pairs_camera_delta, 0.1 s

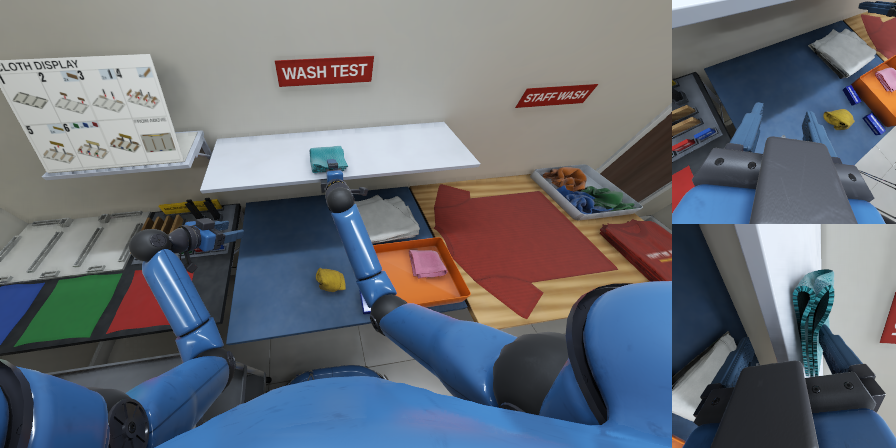R -15 -174 811, -12 -49 86, -4 -86 -50, 94. L -333 19 717, 42 -14 90, 85 42 -33, 58. Base. Head -6 52. Camera 1671, 0 -62 -79

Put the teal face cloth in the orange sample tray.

R: position x=+1 y=+4 z=-1 rotation rx=+0.5 ry=+0.0 rz=+0.0 | L: position x=+0 y=+0 z=+0 | base forward=+0 left=+0 turn_left=+0.0 | head pan=+0.1 tilt=+0.1
